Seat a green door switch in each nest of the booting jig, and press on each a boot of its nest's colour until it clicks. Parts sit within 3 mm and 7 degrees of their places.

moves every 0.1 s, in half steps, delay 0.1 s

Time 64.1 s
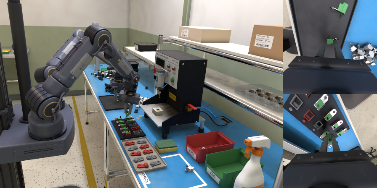C519 R487636548494598517405489530015e455525492 L465646632500600500592500540030e402541622

R521510461478596504500
R519508465480588500500
R517508469484574499500
R511504479490552497500
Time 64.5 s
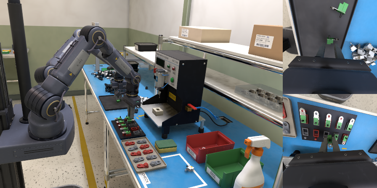C519 R491638541499600503447496585015e448525502 L465646632500600500592500540030e402541622

R506502488495530496500
R501500494
R499500496500502500500
hold
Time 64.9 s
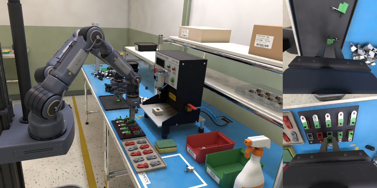C519 R493639539500600500465500594015e446526505 L465646632500600500592500540030e402541622

hold
R499506498 L499502498500498500500
R499514498 L499506498
R499524498 L500512497500498500500
